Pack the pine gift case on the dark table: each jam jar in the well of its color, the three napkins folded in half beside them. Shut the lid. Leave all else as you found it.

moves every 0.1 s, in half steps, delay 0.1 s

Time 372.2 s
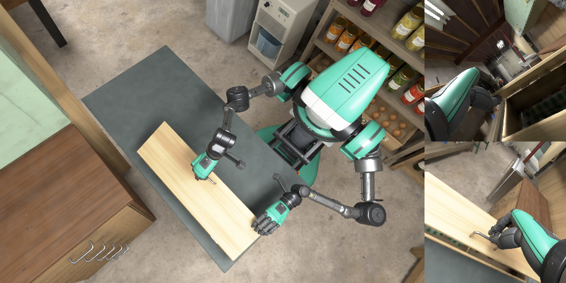C568 R502764320505600505428507431000t515540625i524551626m506552626r490540566l479539560e536759404 L552778275442564451549576541010t515466624i521440625m504441625r487439621l473438609e673786287

Rt501509497i499495498m500496498r500500497l500501498
Rt500505498i499497498m500497498l501500497
Rt500503499i500498499m500498499r500500497 Lt500496499
Rt500503499r500500497l500500498
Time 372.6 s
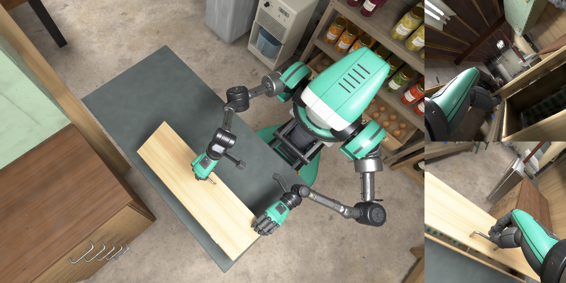C568 R502764320505600505428507431000t515542624i524550625m506551625r490540564l479539557e536759404 L552778275442564451549576541010t515466624i521440625m504441625r487439621l473438609e673787287

Rt501503499i500499500m500499500r500500498
R502500502t500497500i500504500m500505500r500501500l500501500
Rt500488500i501512501m500513500r500500502l500500502 Lt500496500
R502500502t500485500i500514500m500516500
R502502502i500513500r500500502
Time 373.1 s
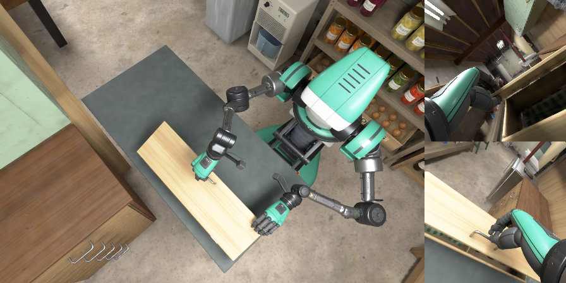C568 R502764320505600505428507431001t515539624i524554626m506555625r490540563l479540557e535759404 L552778275442564451549576541010t515466624i521440625m504441625r487439621l473438609e673787287

R502504504t500493500r500500502l500500502
R502504502
R502506502
R502508500
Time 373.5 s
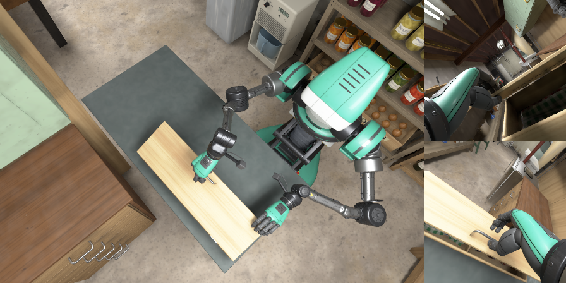C568 R503765321505600505428507431025t515527624i524567626m506567625r490540565l478539559e535760405 L552778275442564451549576541010t515466625i521440625m504441625r487439621l473438609e673786287

R500514502 Lt500497498
R500518502
R500520502
R500518500
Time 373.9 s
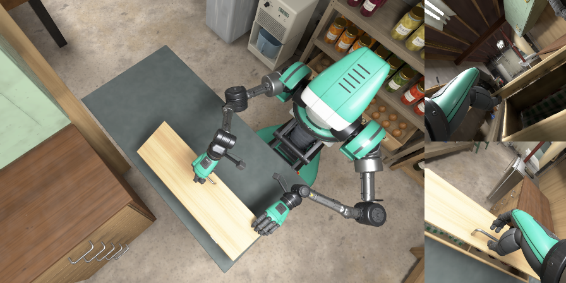C568 R503768321505600505428507431026t515526624i524567626m506568625r490540566l478539560e534762406 L552778275442564451549576541010t515466624i521440625m504441625r487439621l473438609e673786287

R502516502
R502516502
R500512502
R500506500
